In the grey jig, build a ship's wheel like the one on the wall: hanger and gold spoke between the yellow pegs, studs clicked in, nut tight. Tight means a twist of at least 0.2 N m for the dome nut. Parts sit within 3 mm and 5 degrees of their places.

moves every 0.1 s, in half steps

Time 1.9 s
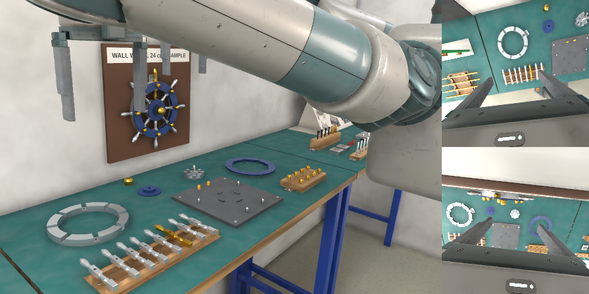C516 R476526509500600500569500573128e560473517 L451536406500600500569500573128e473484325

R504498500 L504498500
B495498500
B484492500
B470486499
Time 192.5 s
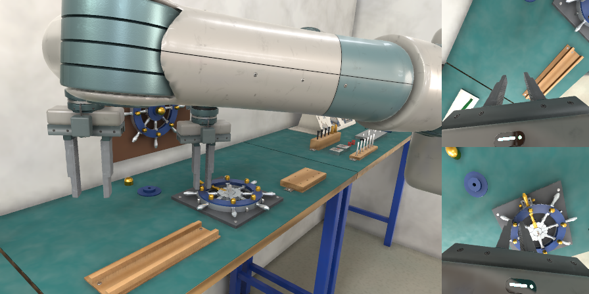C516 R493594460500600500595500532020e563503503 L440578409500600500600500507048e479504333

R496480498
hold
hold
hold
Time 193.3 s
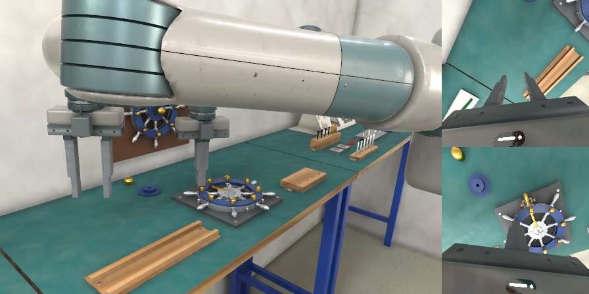C516 R492592460500600500595500532000e563502502 L440578409500600500600500508048e479504333

R504502500
R504512500
R504520500
R502526500
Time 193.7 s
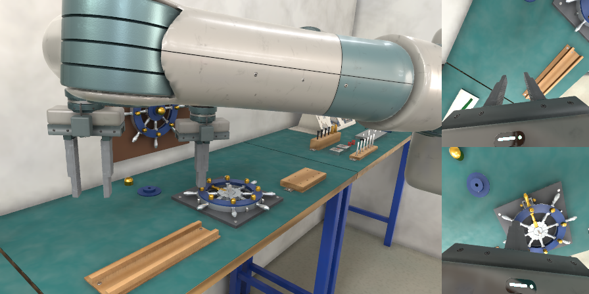C516 R492593460500600500595500532000e563503502 L440578409500600500600500508048e479504333

R502528500
hold
hold
hold
R502510500
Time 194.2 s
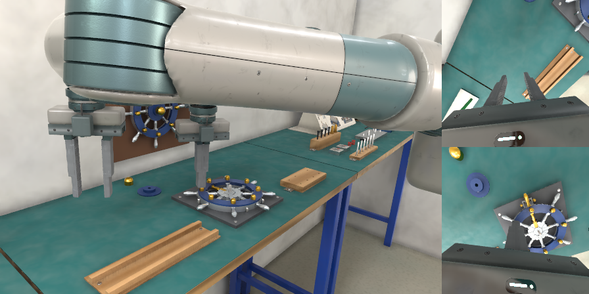C516 R492593460500600500595500532000e563504502 L440578409499600500600501508048e479504334

R504496504
R511484525
R518474549
R527476571
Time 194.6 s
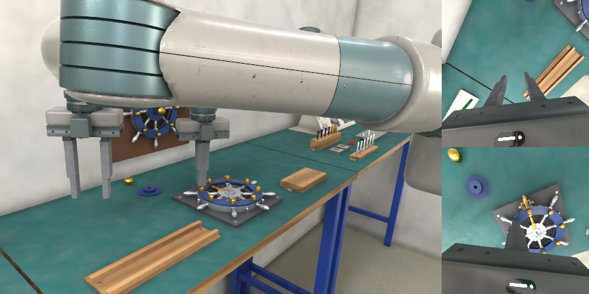C516 R492592463500600500595500532000e564502504 L439579409500600500600500508048e479504334

R531488575
R523510559
R514526537
R507532514
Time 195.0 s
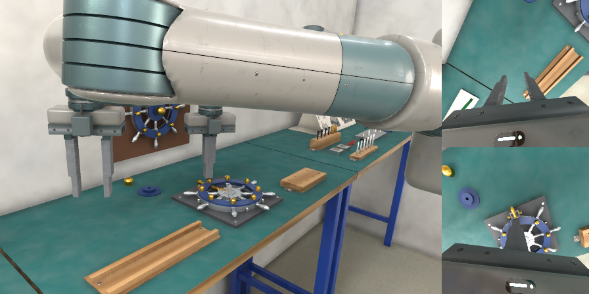C516 R496592473500600500595500532000e569502513 L440578409499600500600500507048e479504333

R504530504
R504526502
hold
hold
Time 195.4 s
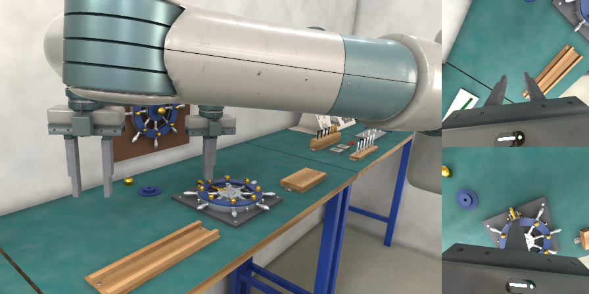C516 R496593473499600500595501532000e569503513 L440578409499600500600501508048e479504333

hold
R504510502
R508496504
R525484513
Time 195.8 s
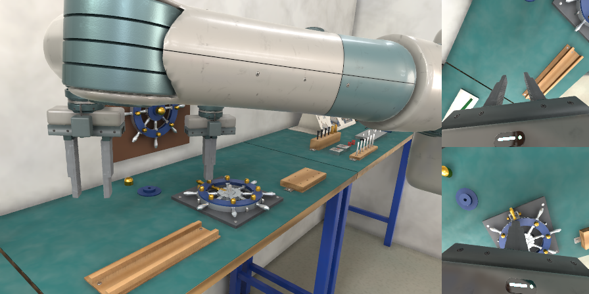C516 R496593473500600500595500532000e569503513 L440579409500600500600500508048e479504334

R549474524e528466537
R569476533
R576488536
R561510527
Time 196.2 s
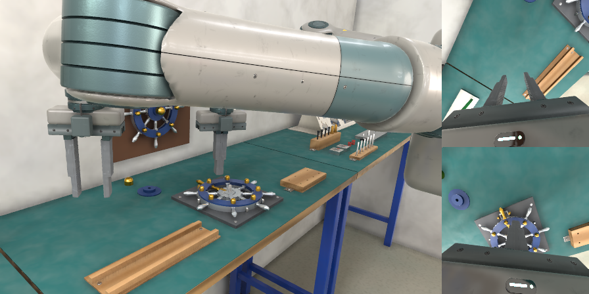C516 R505590478499600500595501532000e575497521 L440578409500600500600500507048e479504333

R537526516
R516532507
R506532502
hold
